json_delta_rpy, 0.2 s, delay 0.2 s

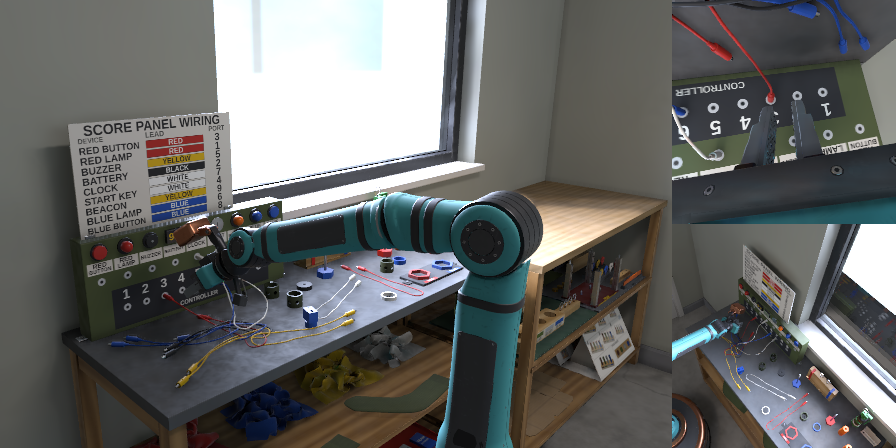R 706 215 964, 73 31 -61, -39 92 0, 18. Camera -524 739 1508, 76 -58 -28, -61 -80 1

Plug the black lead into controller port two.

{"arm": {"position": {"x": -9.5, "y": 3.3, "z": 4.1}, "rotation": {"roll": -1.7, "pitch": 2.5, "yaw": 7.5}}}
